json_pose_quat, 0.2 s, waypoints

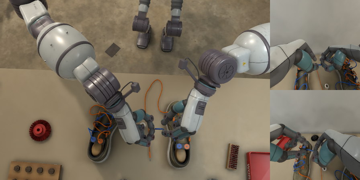R 879 37 186, -16 64 -75, 99 8 -14, 0, tips 24 48 133, 29 65 136, 9 55 79. L 869 80 228, 28 -52 -81, -96 -21 -19, 3, tips 22 -41 153, 24 -75 155, 9 -55 93. Base. Camera 980 5 1023, -27 -6 -96, -16 99 -1
{"right": {"position": [0.879, 0.037, 0.186], "rotation": [0.299, -0.653, -0.671, -0.186], "gripper": 0.000, "thumb": [0.024, 0.048, 0.133], "index": [0.029, 0.065, 0.136], "middle": [0.009, 0.055, 0.079]}, "left": {"position": [0.869, 0.080, 0.228], "rotation": [0.114, 0.723, -0.617, 0.288], "gripper": 0.003, "thumb": [0.022, -0.041, 0.153], "index": [0.024, -0.075, 0.155], "middle": [0.009, -0.055, 0.093]}, "base": [0.000, 0.000, 0.000]}

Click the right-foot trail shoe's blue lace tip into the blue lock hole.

{"right": {"position": [0.879, 0.037, 0.187], "rotation": [0.300, -0.652, -0.671, -0.186], "thumb": [0.026, 0.057, 0.128], "index": [0.030, 0.057, 0.130]}, "left": {"position": [0.870, 0.078, 0.223], "rotation": [0.124, 0.720, -0.613, 0.302], "gripper": 0.004, "index": [0.024, -0.076, 0.156]}}
